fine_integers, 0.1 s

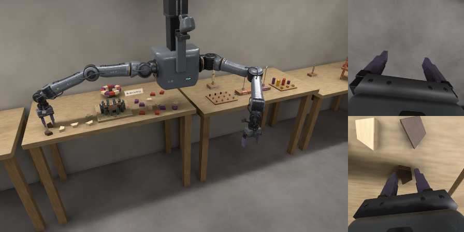R 12 -925 886, 0 0 -100, 35 -94 0, 46. L 533 340 780, 0 0 -100, 0 100 0, 94. Base. Camera 1623 -528 1782, -82 25 -51, 31 95 -2
1206,-92499,88617,30905,5542,19,4563,53346,33953,77977,10,-31408,3,9400,0,0,0

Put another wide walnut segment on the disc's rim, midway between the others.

1216,-92481,88612,30905,5555,17,2397,53346,33942,77959,9,-31408,4,9400,2,-1,0
